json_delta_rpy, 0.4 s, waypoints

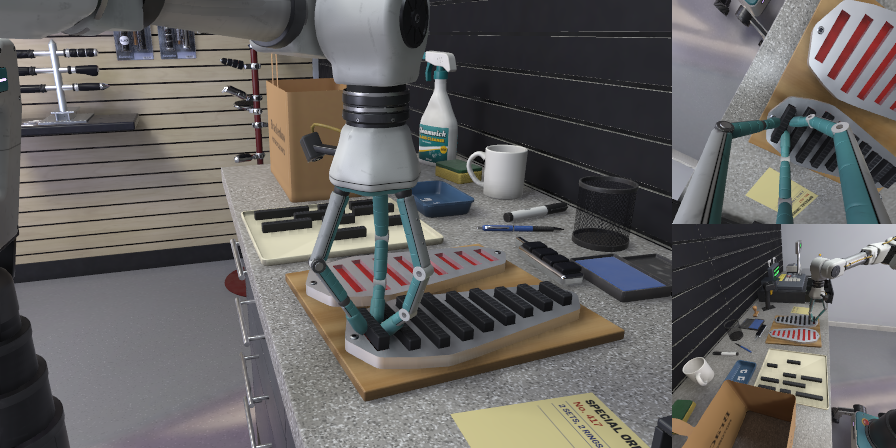R 540 -336 40, 0 1 -100, 98 17 0, 14, tips 0 -12 199, 12 8 200, -11 9 199. Base. Camera 432 -833 323, 13 94 -33, 99 -14 -1

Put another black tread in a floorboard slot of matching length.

{"arm": {"position": {"x": -0.1, "y": 0.1, "z": -2.1}, "rotation": {"roll": 0.0, "pitch": 0.0, "yaw": -0.1}, "grip": 0.00, "thumb": {"thumb_x": 0.0, "thumb_y": 16.3, "thumb_z": -6.1}, "index": {"index_x": -7.6, "index_y": -11.2, "index_z": -3.8}, "middle": {"middle_x": 7.0, "middle_y": -9.9, "middle_z": -3.4}}, "base": {"forward": 0.1, "left": -0.5, "turn_left": 0.0}}
